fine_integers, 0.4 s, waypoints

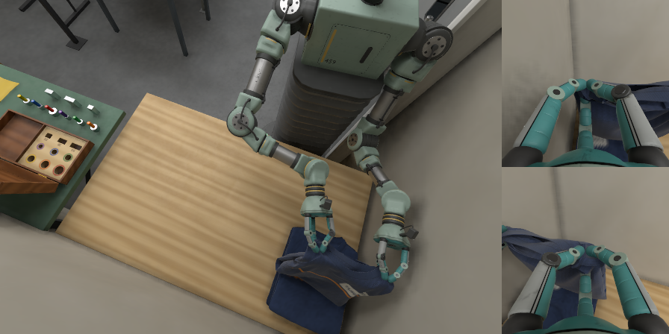R 698 28 1118, 98 21 -4, 17 -88 -45, 6, tips 0 -10 148, 8 5 148, -11 7 148. L 730 234 1118, 99 -14 9, -17 -85 50, 2, tips 0 10 147, 6 -2 148, -9 -5 147. Base. Camera 744 -195 1822, -33 -4 -94, -23 97 4
69765,2813,111814,-19656,2615,-17967,588,0,-981,14788,848,466,14752,-1149,677,14832,73017,23355,111805,18107,3552,19055,235,0,1000,14679,643,-237,14784,-938,-510,14710,0,0,0

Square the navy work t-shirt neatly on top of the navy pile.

71604,2466,117357,-19315,2430,-18365,0,0,437,14096,-742,-435,13748,755,-420,13729,74834,23146,117415,17517,3426,19459,0,0,-172,14086,-1034,594,13658,651,375,13773,7,8,-1
